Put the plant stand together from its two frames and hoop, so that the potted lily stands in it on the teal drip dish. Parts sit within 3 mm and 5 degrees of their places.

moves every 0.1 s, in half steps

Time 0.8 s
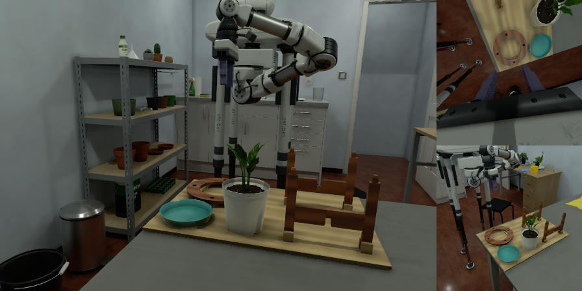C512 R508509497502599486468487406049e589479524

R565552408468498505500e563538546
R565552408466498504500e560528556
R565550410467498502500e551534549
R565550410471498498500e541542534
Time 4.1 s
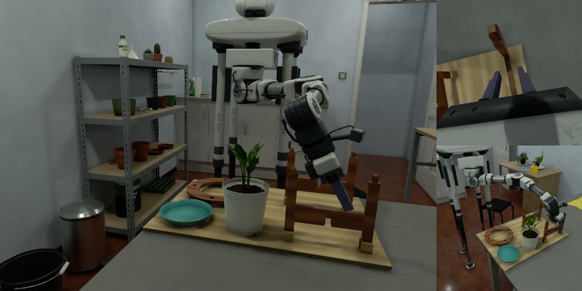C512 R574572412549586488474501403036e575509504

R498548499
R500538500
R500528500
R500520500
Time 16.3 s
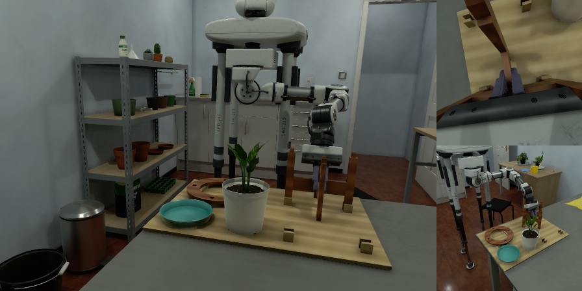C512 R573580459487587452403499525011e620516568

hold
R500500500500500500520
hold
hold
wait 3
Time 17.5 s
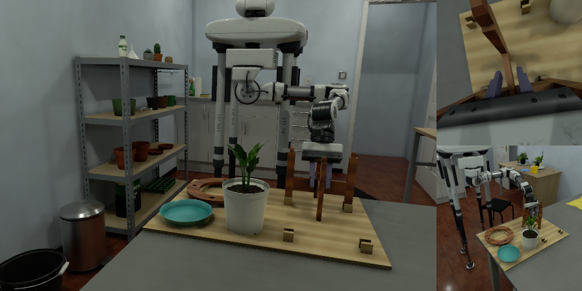C512 R573577459487587452403499525031e620515569

R480428498
R453418495501502498500
R426422493499504497500e488448459
R401442493498506495500e482448442
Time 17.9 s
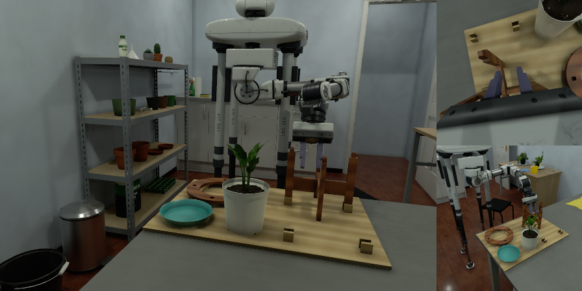C512 R563561458487587452404501527031e619507564

R389462494499506493488e475454429
R382484494499508490500
R380498493500510488500
R381510496498510487500
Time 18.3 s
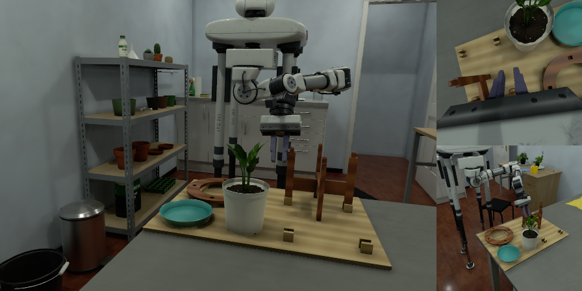C512 R540558457491588453406508532019e613500549

R383518497498510487500
R384524500498510487500e438492402
R384530500500510488500e430492402
R385532501500510488500e422498405
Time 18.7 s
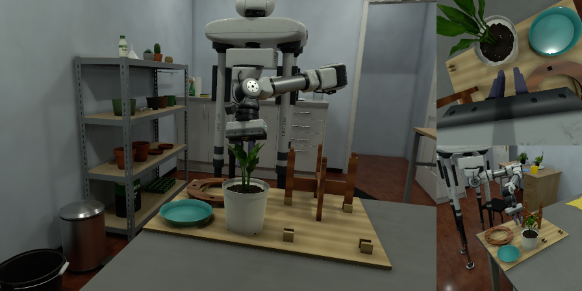C512 R517564457496588452409516538019e601498529

R385536501500510488500e416508408
R387538502500512488500e410512414
R387538502500512488500e398510419
R388538504500510488500
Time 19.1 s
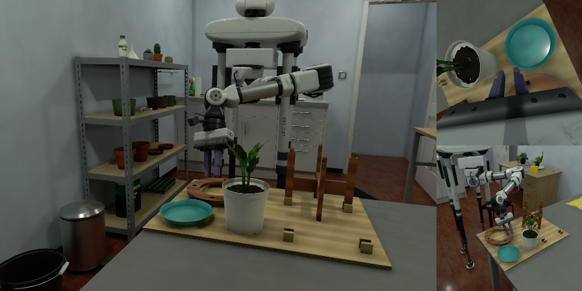C512 R494571457500588452414524545019e583499511

R388538504500510488500
R388538504499508490500
R391538506499508493500
R403534506500504496500
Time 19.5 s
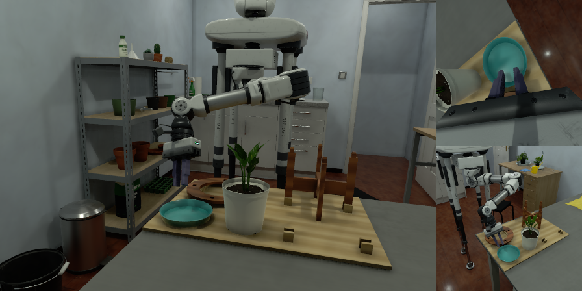C512 R475578458503588452418530549019e561504498

R420528504499504497500
R445524500
R467520498
hold
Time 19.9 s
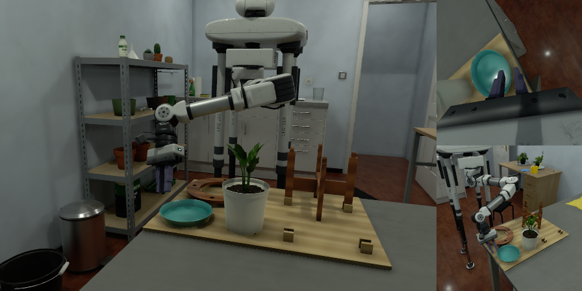C512 R462584458503587452419531551019e549508495

R496504500
hold
hold
R505512498
R511524497501500498500
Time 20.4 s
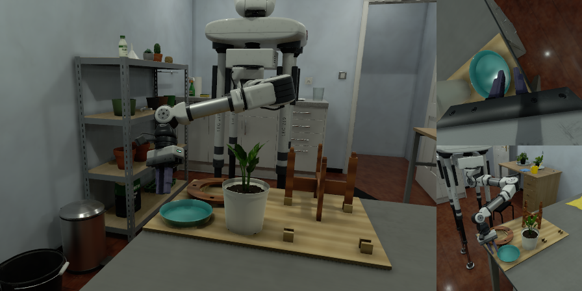C512 R463585458503587452419531551019e548509495

R514536492e500508500
R511540488501498498500e498514499
R509536489
R505526491
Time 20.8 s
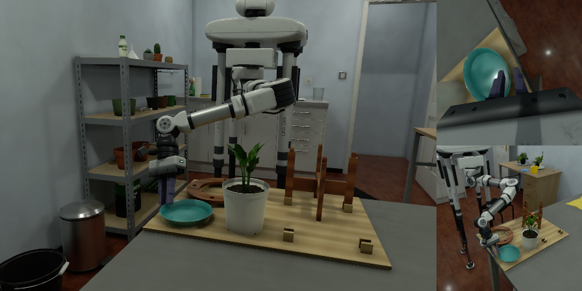C512 R465592456504588452419531550019e548512495

R503514495
hold
R500500500
R500500500500500500481
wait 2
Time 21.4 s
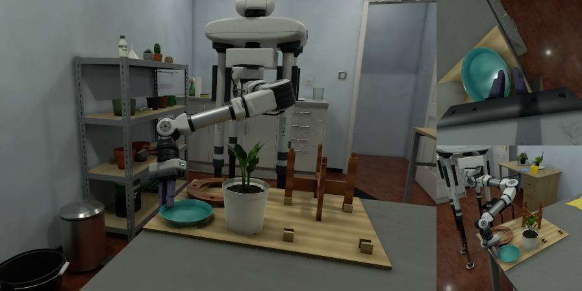C512 R465593456504588452419531550019e548513495

hold
hold
hold
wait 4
R499486502
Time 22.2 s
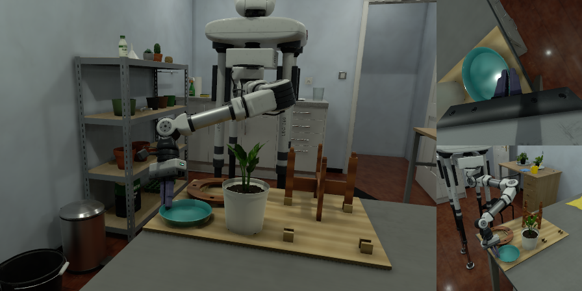C512 R465593456504588452419531550005e548513494

R502468505
R506442515
R513422530
R521406546
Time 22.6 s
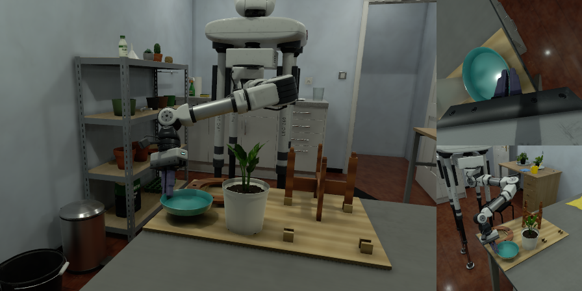C512 R466584459504588452419531550005e551508495

R534402555e542434519
R546406557e554430525
R557410559
R568414556
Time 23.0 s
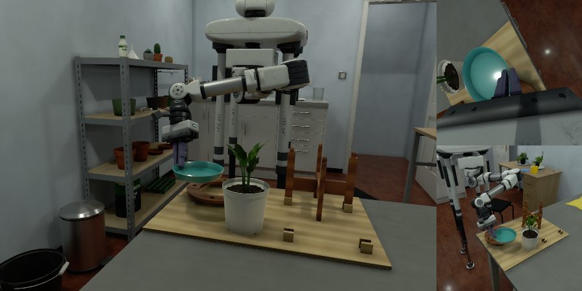C512 R474565470504588452419531550005e561495500

R579420551
R590430543
R598438538
R604446530
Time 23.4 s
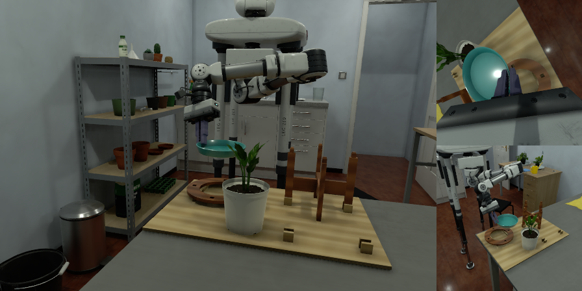C512 R491551479504588452419531550005e579488511

R611452522499500497500e605480592
R618462515e603492603
R620470509e599506610
R621478505e593522613
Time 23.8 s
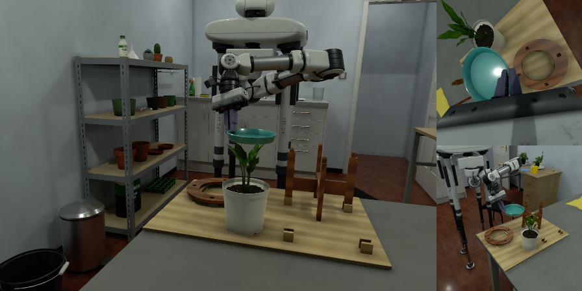C512 R514543483504588452419531550005e599487531

R622482499e582528616
R624490495e570530618
R623496492e558536614
R621504487e546538607
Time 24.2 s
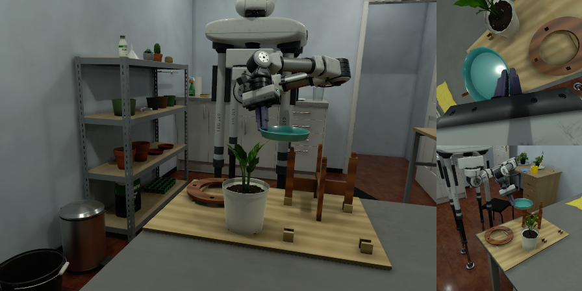C512 R538540482503588452419531551005e614493555

R616510484e533538594
R602520485e522534576
R583524486
R555526491
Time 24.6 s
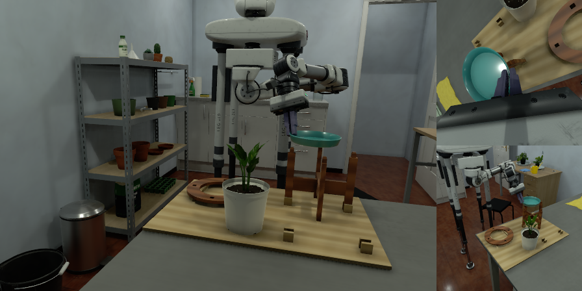C512 R558544479503588452419531550005e619501571

R531522494499500497500
R510514499
R503504499
hold
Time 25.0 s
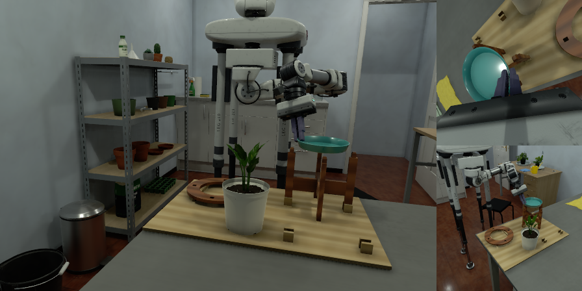C512 R562547478504588452420531551005e620504573

hold
R499508497
R498520495
R498538492498500499500
R499548490
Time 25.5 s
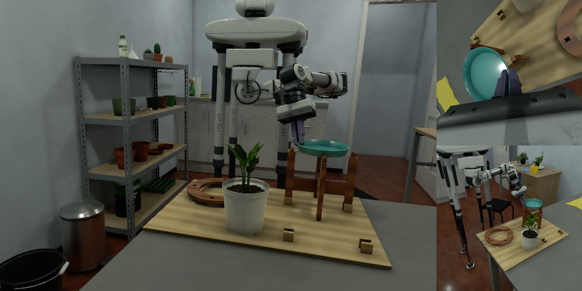C512 R562551477504588452420531550005e620506572

R499556493
R501558498
R502556501499500497500
R500548500
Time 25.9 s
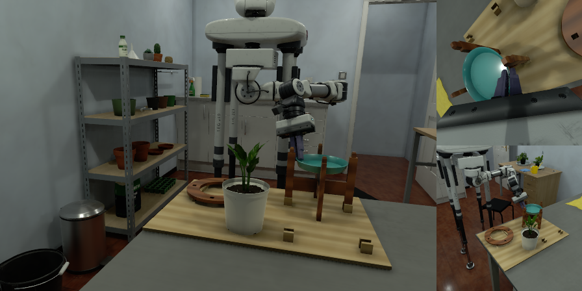C512 R561563476504587452420532550005e620512572

R500540500
R500532500
R502522501
R500514500
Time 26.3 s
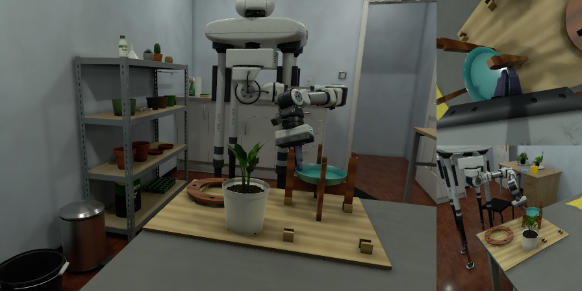C512 R561569476504587452420532550005e620516571

hold
hold
hold
R500504500500500500514
hold
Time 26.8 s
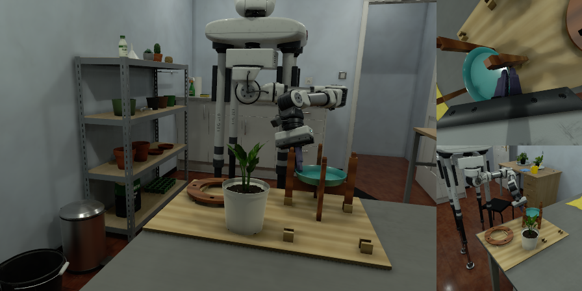C512 R561570476504587451420532550005e620517572

hold
hold
R500500500
hold
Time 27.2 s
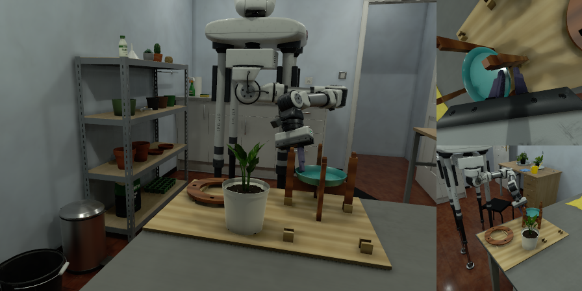C512 R561571476504587451420532550019e620517572

hold
hold
R497488505
R493476512
R479472521
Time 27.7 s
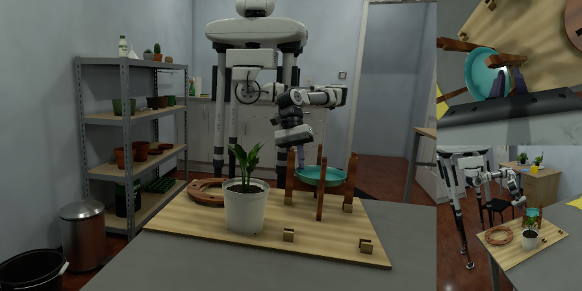C512 R561569477504587451420532550019e620516572

R463478525501498503500
R435496523502494505500
R409516516501490510500
R391528504501486514500
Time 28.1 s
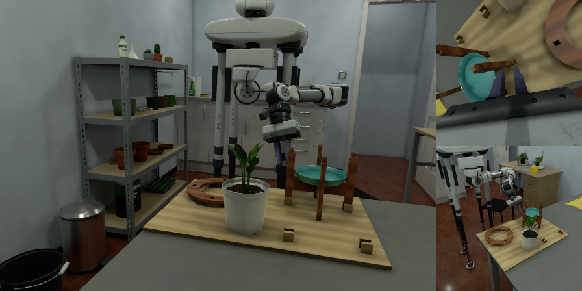C512 R549567482503588452417529547019e619516565

R387528495502482517540
R383524493502482517540
R382520499504482518540
R382518508503482520540
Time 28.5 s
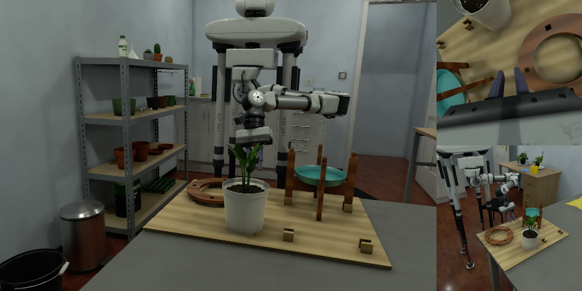C512 R526572481499589453409518537029e611523542

R383516518503480520533
R385518526504480518500
R386518533504482518500
R388520537505484516500
